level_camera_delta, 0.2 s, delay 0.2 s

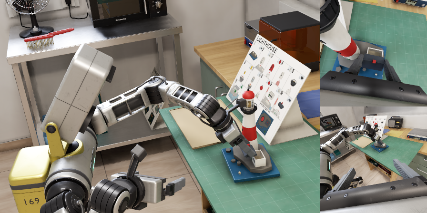R -74 649 893, 39 42 82, 91 -5 -41, 110. L 196 834 1277, 59 81 6, 11 0 -99, 57. Base. Camera 927, -5 46 89, 99 10 0

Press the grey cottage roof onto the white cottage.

R500500500 L513502500500500500490 B500500500
